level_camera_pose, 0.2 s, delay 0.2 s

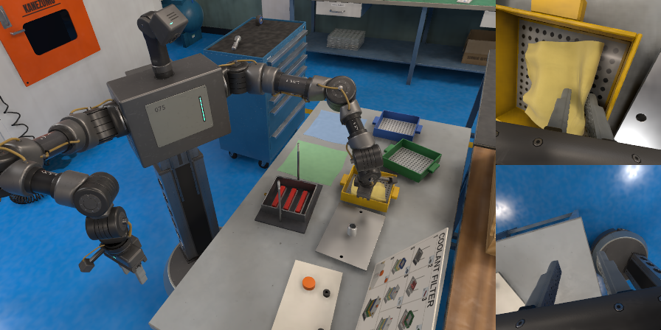R -380 798 533, 1 100 0, -84 0 54, 51. L 370 1003 971, 17 93 33, -43 37 -82, 21. Base. Camera 1041, -6 64 77, 100 9 0
R405700383501600500416500554051 L592751493517593533457537418021 B500500500

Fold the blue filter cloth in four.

R405700383500600500416500554051 L592745492515595529456532416021
